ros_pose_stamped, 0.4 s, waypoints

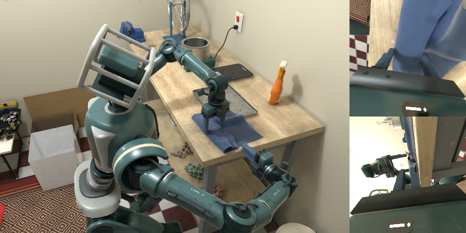R 473 -167 911, -16 99 -1, 3 0 -100, 14. L 411 -12 925, 0 0 -100, 99 16 0, 72. Base. Camera -39 -773 1647, 27 75 -61, 94 -34 -1
right_pose: {position: {x: 0.4725, y: -0.1675, z: 0.9109}, orientation: {x: -0.707, y: -0.066, z: 0.045, w: 0.703}}
right_gripper: {position: 0.0140}
left_pose: {position: {x: 0.4113, y: -0.0116, z: 0.9254}, orientation: {x: 0.649, y: 0.760, z: -0.001, w: 0.001}}
left_gripper: {position: 0.0717}
base: {forward: 0.0000, left: 0.0000, turn_left: 0.000}

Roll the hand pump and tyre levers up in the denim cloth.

right_pose: {position: {x: 0.4647, y: -0.1766, z: 0.9136}, orientation: {x: -0.684, y: -0.211, z: -0.110, w: 0.690}}
left_pose: {position: {x: 0.4112, y: -0.0116, z: 0.9254}, orientation: {x: 0.649, y: 0.760, z: -0.001, w: 0.001}}
base: {forward: 0.0001, left: -0.0001, turn_left: 0.000}
